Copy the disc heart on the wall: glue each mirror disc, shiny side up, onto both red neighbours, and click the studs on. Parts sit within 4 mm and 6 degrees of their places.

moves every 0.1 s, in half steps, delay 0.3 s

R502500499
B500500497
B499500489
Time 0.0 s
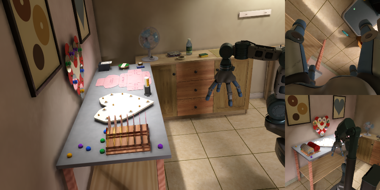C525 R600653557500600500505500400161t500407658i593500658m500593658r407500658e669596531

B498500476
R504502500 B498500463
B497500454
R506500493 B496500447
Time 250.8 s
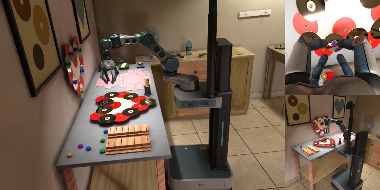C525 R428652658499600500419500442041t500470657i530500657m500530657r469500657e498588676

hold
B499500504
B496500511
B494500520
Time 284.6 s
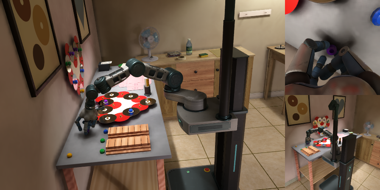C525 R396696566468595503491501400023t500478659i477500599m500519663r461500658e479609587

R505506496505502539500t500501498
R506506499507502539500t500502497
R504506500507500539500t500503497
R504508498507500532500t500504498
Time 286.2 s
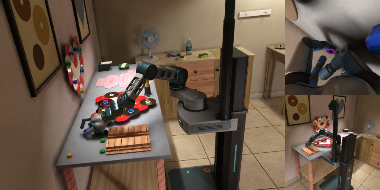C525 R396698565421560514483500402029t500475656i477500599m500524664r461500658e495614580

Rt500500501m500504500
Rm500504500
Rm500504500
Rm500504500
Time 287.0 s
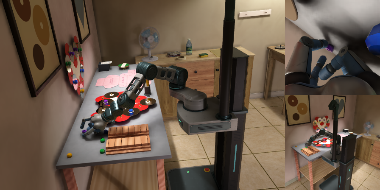C525 R396698565421560514483500402042t500472658i477500599m500532664r461500658e495614580

R496480502m500501499
R496474502m500498498
R496472502m500497498
R496480500m500497498
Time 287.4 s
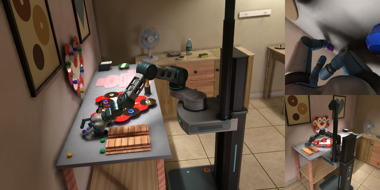C525 R396697565421560514483500402047t500472658i477500599m500537663r461500658e495614580

Rm500496498
Rm500496498
Rm500496498
Rt500498500m500499498r504500500
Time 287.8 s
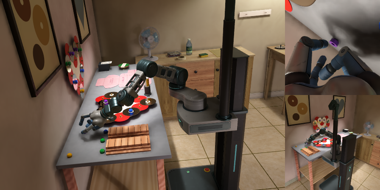C525 R395692565421560514483500402045t500472658i477500599m500535662r461500658e496611582

Rm500499498r506500502
Rr514500496
Rr514500496
Rr514500495
Rr513500494
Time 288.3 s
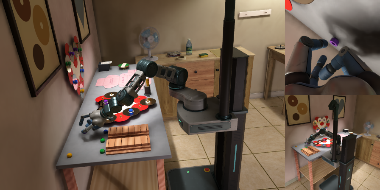C525 R395692565421560514483500402042t500470658i477500599m500531658r464500658e496611582

Rr513500494
Rr513500493
Rr512500493
Rr512500492
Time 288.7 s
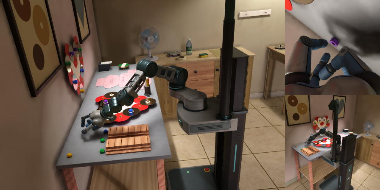C525 R395692565421560514483500402042t500470658i477500599m500530658r481500653e496611582

Rr511500492
Rr511500491
Rr510500492
Rr509500493
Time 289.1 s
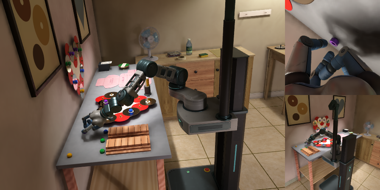C525 R395692565421560514483500402042t500470658i477500599m500530658r495500645e496611582

Rr508500493
Rr508500494
Rr508500494
Rr506500495
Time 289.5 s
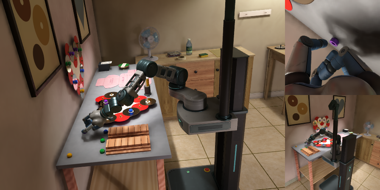C525 R395692565421560514483500402042t500470658i477500599m500530658r508500635e496611582

hold
hold
R494508505501500497500i499500501
R487516510
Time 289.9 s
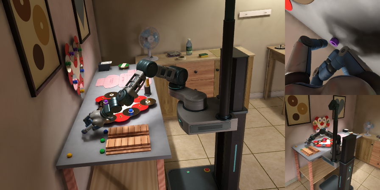C525 R395692565421560514483500402042t500470658i477500597m500530658r514500631e496611582

R487520510499500498500
R491520509499502498500
R494520505
R496520500
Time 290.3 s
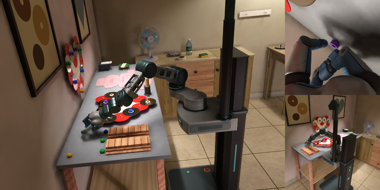C525 R393694567422561514483500402042t500470658i477500597m500530658r514500630e494612582

R500512500
hold
hold
Rt500506501m500496501
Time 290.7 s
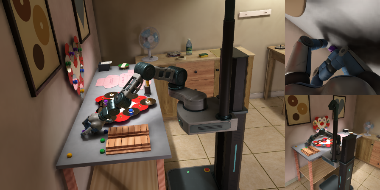C525 R392698567422562514482500402042t500470658i477500597m500530658r514500630e492614581

hold
Rt500507500
Rt500506499m500496501
hold
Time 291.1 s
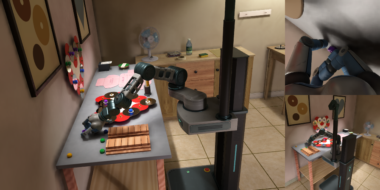C525 R392698567422561514482500402037t500473658i477500597m500529658r514500630e492615581

Rm500496500
Rm500496500
hold
Rm500496500
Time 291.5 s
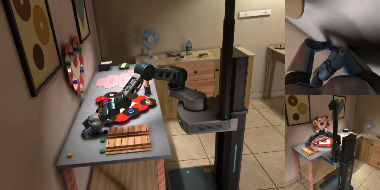C525 R392698567422561514482500402026t500479658i477500597m500525659r514500630e492615581

Rt500502499
Rm500496500
Rt500503499
R500498500m500496500
R500490500t500503499
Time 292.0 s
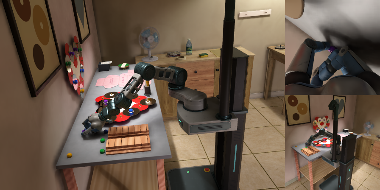C525 R392698567422561514482500402024t500479658i477500597m500522660r514500630e492615581

R500478500
R500470500
R500470500497502499500
R500478500483514501500e510494506
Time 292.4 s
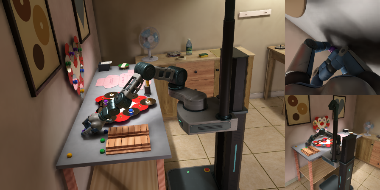C525 R392697567422561514482500402023t500480658i477500597m500522661r514500630e492614581

R500486500466530503500e509502505
R502490499453540504500
R501490497450544506500
R499492498447546505500
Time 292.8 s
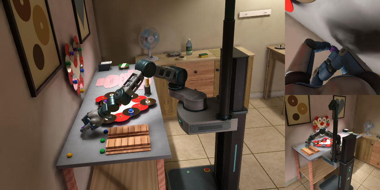C525 R392692567423562514478495403023t500480657i477500597m500522661r514500630e494611583

R499490498447546505500
R501490502447546505500
R502490499447546505500
R502492499447546505500
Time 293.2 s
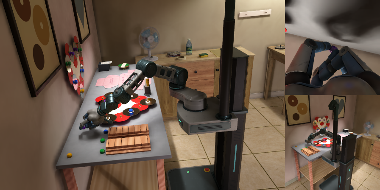C525 R392690567425565516450461422023t500480657i477500597m500522661r514500630e494611583

R502494499445546506500e507508510
R502496499445546506500
R501496502447546505500
R499500498448546507500
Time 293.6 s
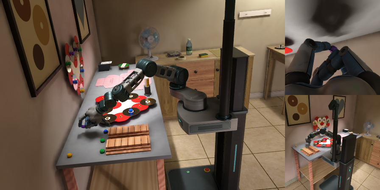C525 R393688567428568515432436463023t500480657i477500597m500522661r514500630e495611584

R502500499449548509500
R502502499450548511500
R502504499450548511500
R502506499450548511500
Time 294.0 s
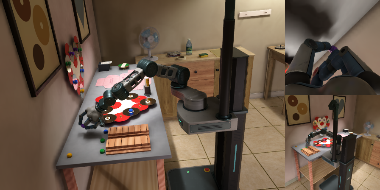C525 R393687567429570513431428508023t500480657i477500597m500522661r514500630e496612586

R502508499448548511500e508516503
R502508499448548511500e507522501
R501508502449548509500e505522502
R502508499449548509500
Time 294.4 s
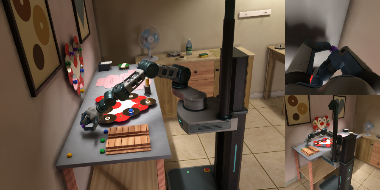C525 R393688567428569512451438562023t500480657i477500597m500522661r514500630e497614587

R502510499450548511500
R502508499451546512500
R502508499454544511500
R502512499468530507500
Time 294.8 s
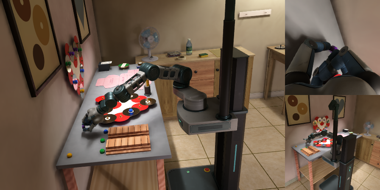C525 R394690567428568512484466593023t500480657i477500597m500522661r514500630e498618587

R500516500482516504500
R501518502
R500520500497502499500
R499522498
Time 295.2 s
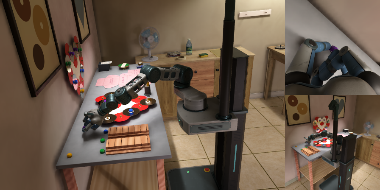C525 R394692566427567513514497599023t500480657i477500597m500522661r514500630e499621586

R500520500
hold
R500504500
R500502500
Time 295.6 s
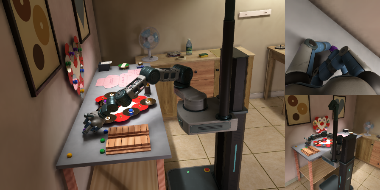C525 R394696566427567513517500598023t500480657i477500597m500522661r514500630e499623586

hold
hold
R504502500
R506504499
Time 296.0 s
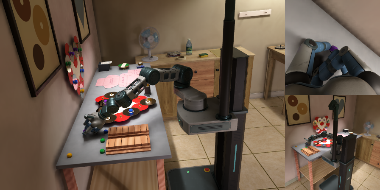C525 R394698566427567513517500598023t500480657i477500597m500522661r514500630e498624586

R506504499
R506504499
R509502500
R511502499
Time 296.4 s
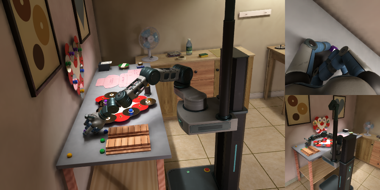C525 R394698566427567512517500599023t500480657i477500597m500522661r514500630e499624586

R508504498t500499500
R508504498
R508504498t500501500
R510504498t500502499
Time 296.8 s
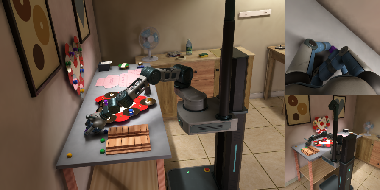C525 R396698566427567513517500599023t500480657i477500597m500522661r514500630e500624586

Rt500504499
Rt500505498
Rt500506498
hold
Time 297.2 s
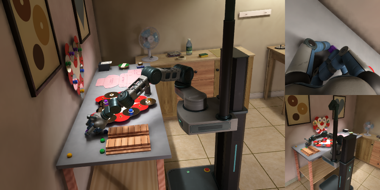C525 R397698566426567513517500599023t500478658i477500597m500521661r514500630e501623586

Rt500506498
Rt500505498
Rt500504498
R498500501t500503498
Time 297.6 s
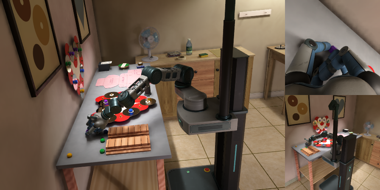C525 R398698566426566513517500599022t500480657i477500597m500521661r514500630e501623586

R496496502t500502498
R488496503t500501498
R482496504t500501499
R487502502t500501500
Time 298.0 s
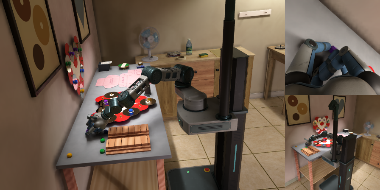C525 R398698565427567513517500599022t500481657i477500597m500522661r514500630e501623586

R496506500t500500502
R504506498
R507504497
R510504498t500503500m500496499
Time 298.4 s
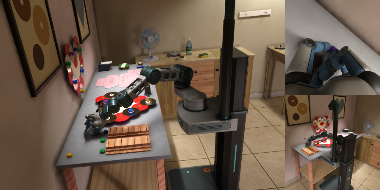C525 R395698566427567513517500598023t500480657i477500597m500522661r514500630e499623586

R510504498t500504499
R511504499t500505497
R511506499t500503497e509508500
R511506499t500501497e509508500
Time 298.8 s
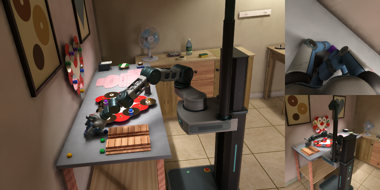C525 R396698566426567513517500599023t500479659i477500597m500521661r514500630e500623586

R511506499t500502497e506504499
R508506498t500502498e504498500
hold
Rt500503501
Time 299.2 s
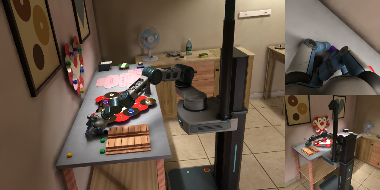C525 R398698566426566513517500599023t500480657i477500597m500521662r514500630e502624586

Rt500505501
Rt500505501
Rt500504501
Rt500504499
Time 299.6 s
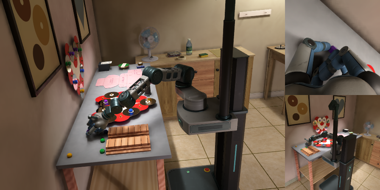C525 R399698565426566513517500599023t500480656i477500597m500521661r514500630e502623586

Rt500503497
Rt500498498
R501496502t500496499
R501480502t500497498
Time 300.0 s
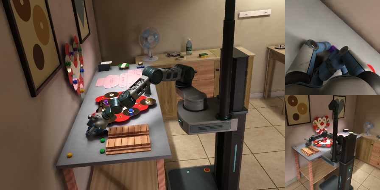C525 R399698565426566513517500599022t500481659i477500597m500522662r514500630e502623586

R500464500t500500498
R500456500t500504498m500496499
R504458500t500507500
R509458500t500505501m500495498
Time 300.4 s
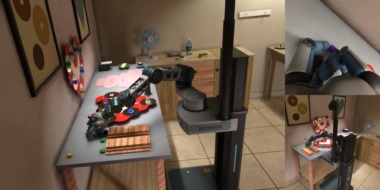C525 R399696565427567513517500599024t500477657i477500597m500520661r514500630e503622586

R520464499499490503500t500505501
R532474498497472508500t500505500
R549484501494458512500t500506499
R564492500493450514500e562442561
